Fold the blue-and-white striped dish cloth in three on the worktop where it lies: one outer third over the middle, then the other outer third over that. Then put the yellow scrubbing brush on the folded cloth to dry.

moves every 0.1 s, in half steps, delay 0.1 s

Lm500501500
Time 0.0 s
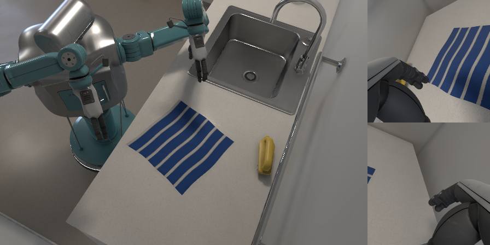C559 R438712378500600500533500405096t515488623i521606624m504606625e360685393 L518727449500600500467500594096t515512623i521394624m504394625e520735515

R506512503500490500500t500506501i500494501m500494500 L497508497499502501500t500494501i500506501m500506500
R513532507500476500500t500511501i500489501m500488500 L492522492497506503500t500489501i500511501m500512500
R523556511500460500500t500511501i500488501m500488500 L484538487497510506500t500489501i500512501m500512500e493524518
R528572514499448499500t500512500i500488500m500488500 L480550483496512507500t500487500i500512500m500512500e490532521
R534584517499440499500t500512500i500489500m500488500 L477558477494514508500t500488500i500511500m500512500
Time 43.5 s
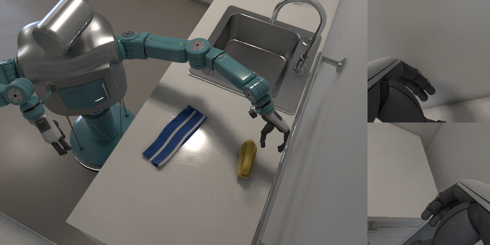C559 R405734370514599507547500412036t515521625i521571626m504572626e314699381 L585745374489586451402500521045t515483625i522423626m504423626e520718458

L445502490500512500500
L428504487500516500500e516506544
L426508486500516500500e511506537
L445526487500514500500e508508528
L466542494e507510518
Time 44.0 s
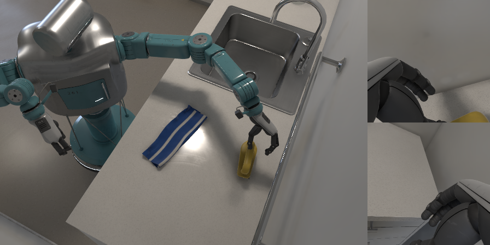C559 R405734370514599507547500412036t515521625i521571626m504572626e314699381 L572746372485587453405500531045t515483625i522423626m504423626e523719466

L486548500501504501500e506508511
L499540499e501502507
L500520500e500498503
L500506500
hold
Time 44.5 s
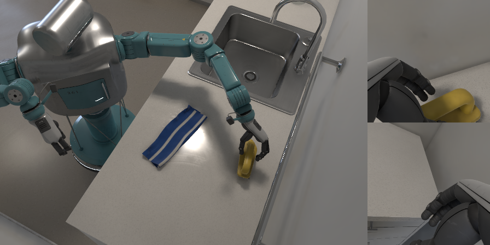C559 R405734370514599507547500412036t515521625i521571626m504572626e314699381 L568755371483587453406500535045t515483625i522423626m504423626e524720469

hold
hold
Lt500493500i500507500m500506500
hold
Lt500493500i500507500m500506500
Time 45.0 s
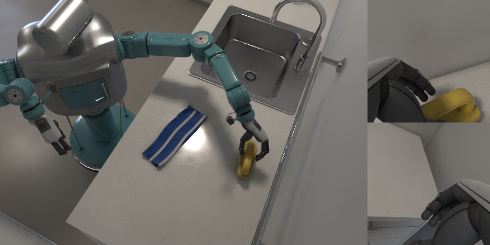C559 R405734370514599507547500412036t515521625i521571626m504572626e314699381 L568755371483587453406500535040t515480625i522426626m504426626e524720469

Lt500495500i500508500m500506500
Lt500495500i500508500m500506500
Lt500495500i500508500m500506500
Lt500495499i500508499m500506499
Lt500500499i499502499m500506500
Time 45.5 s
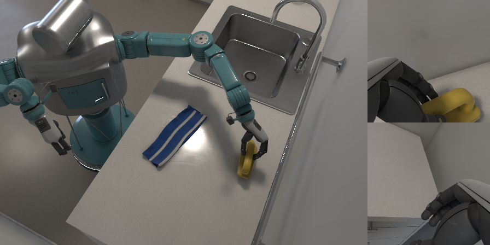C559 R405734370514599507547500412036t515521625i521571626m504572626e314699381 L568755371483587453406500535024t516474625i522435627m504435626e524720469

Lm500505500
Lm500505500
Lt500494499i500506499m500500499
Lt501487497i500510497m500501498
Lt501480495i500514496m500503498
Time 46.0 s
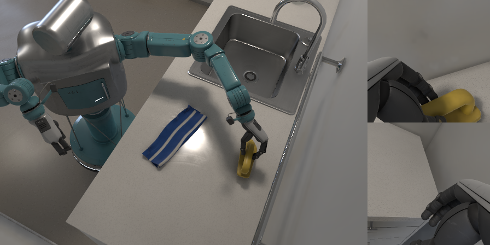C559 R405734370514599507547500412036t515521625i521571626m504572626e314699381 L568755371483587453406500535022t515475624i521437626m504439625e524720469

Lt502480495m500505498
L500494500
L500482500i499514495
L500466500
L499454501
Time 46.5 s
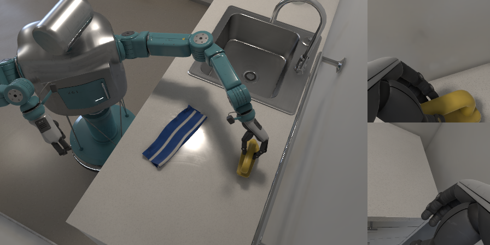C559 R405734370514599507547500412036t515521625i521571626m504572626e314699381 L568753371483587454406500535020t514473624i522438626m504439625e524719469

L499458501
L500478500
hold
hold
hold
L472494511500504500500
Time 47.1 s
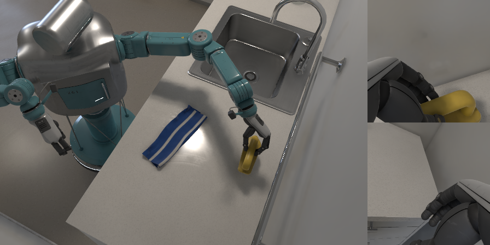C559 R405734370514599507547500412036t515521625i521571626m504572626e314699381 L568747371483587453406500535020t514473624i522438626m504439625e523717468

L442488521500508500500
L417484532500512500500
L405484538500514500500t504482495
L398488540500516500500
L397492541501518501500
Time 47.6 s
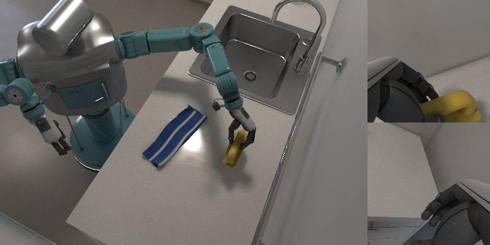C559 R405734370514599507547500412036t515521625i521571626m504572626e314699381 L552744377480587455409500541019t514473624i522438626m504439625e525718480

L397496541501518501500
L397498541500520503500
L397502538501520501500
L397504538501522501500
L398508540501520501500t505481495
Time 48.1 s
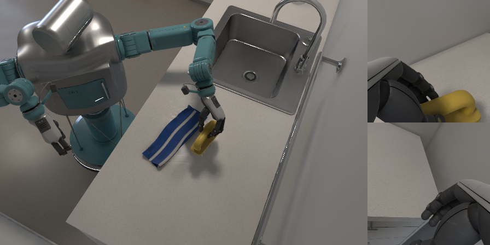C559 R405734370514599507547500412036t515521625i521571626m504572626e314699381 L524743388473587458417501556020t515473624i522438626m504439625e525722492

L402514538501518501500
L419524530501512501500
L441534523501506501500
L463540514501504501500
L480538508
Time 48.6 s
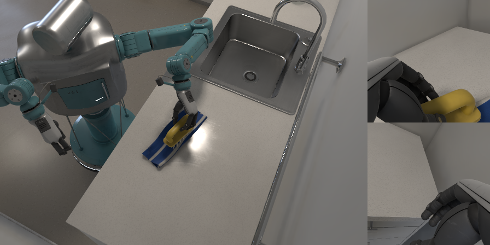C559 R405734370514599507547500412036t515521625i521571626m504572626e314699381 L502748396468587462424501565019t516473624i522438626m504440625e525726497

L492526503
L499516501
hold
L500502500
hold
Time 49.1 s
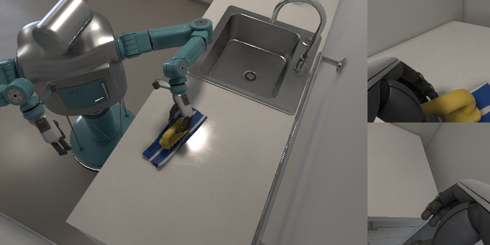C559 R405734370514599507547500412036t515521625i521571626m504572626e314699381 L499754398467587463425500566019t516473624i522438626m504440625e525729498

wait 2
L500496500t502484495i498512496m500504498
Lt501493498i499505498m500502499
L500494500t500501500i500499500m500499500
L500494500i501499500
L500492500t500501500i501498500m500498500
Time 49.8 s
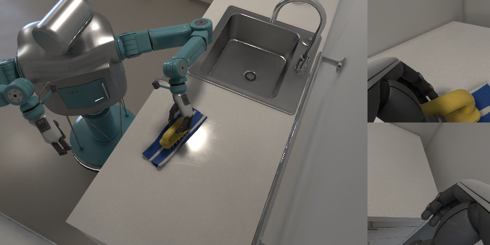C559 R405734370514599507547500412036t515521625i521571626m504572626e314699381 L499754398467587463425500566022t515475624i522436626m504439625e525728498

L500490500t501502500i500498500m500497500
L500484500t501504500i500495500m500495500
L500478500t500510500i500489500m500487500
L500466500t500508500i499489500m500487500
L500454500t499504500m500491500e501486490
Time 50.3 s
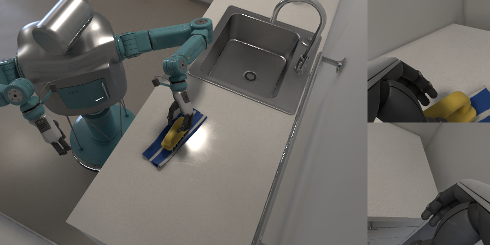C559 R405734370514599507547500412036t515521625i521571626m504572626e314699381 L499750398467587463425500566037t516481625i522428626m504429625e525727498

L500440500i499497500e501484484
L500436500
L500440500
L500450500
L500472500
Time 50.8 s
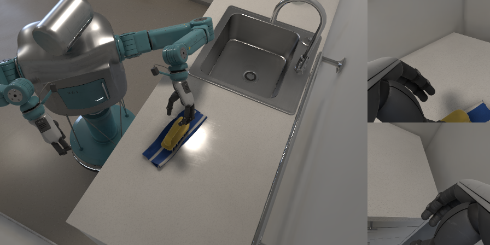C559 R405734370514599507547500412036t515521625i521571626m504572626e314699381 L499734398467587463425500566045t515483625i521423626m504423625e525722494

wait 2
L500500500
hold
L511496506
L533488516
L554478528
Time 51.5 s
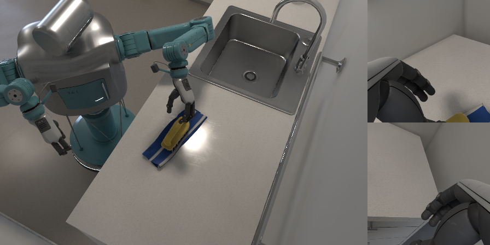C559 R405734370514599507547500412036t515521625i521571626m504572626e314699381 L500732398467587463425500566045t515483625i521423626m504423625e524720494

L571472537
L578468541
L579470540
L574472537
L564476533
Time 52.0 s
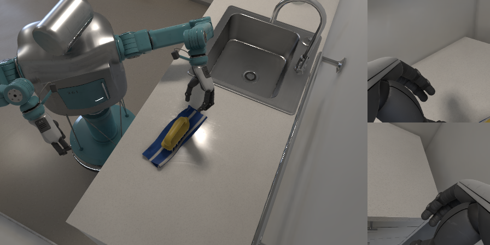C559 R405734370514599507547500412036t515521625i521571626m504572626e314699381 L518724407466587463425500567045t515483625i521423626m504423625e524726500

L549480527
L540484520
L527490513
L511496506
hold
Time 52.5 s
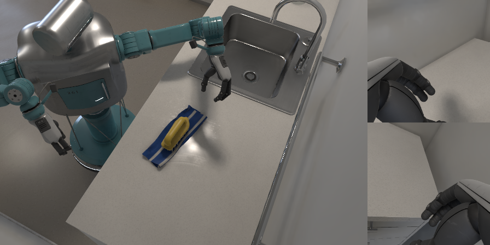C559 R405734370514599507547500412036t515521625i521571626m504572626e314699381 L530720414466587463425499567045t515483625i521423626m504423625e524727502

hold
L500500500
hold
hold
hold
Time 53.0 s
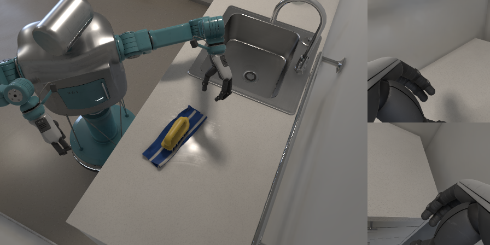C559 R405734370514599507547500412036t515521625i521571626m504572626e314699381 L531720414467587463425500567045t515483625i521423626m504423625e524727502

hold
hold
hold
hold
hold
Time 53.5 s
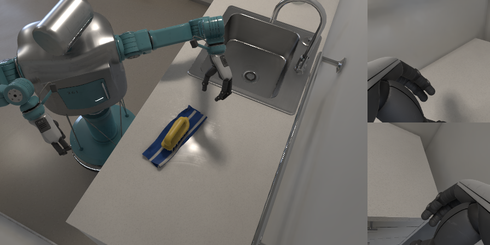C559 R405734370514599507547500412036t515521625i521571626m504572626e314699381 L531720414467587463425500566045t515483625i521423626m504423625e524727502

done
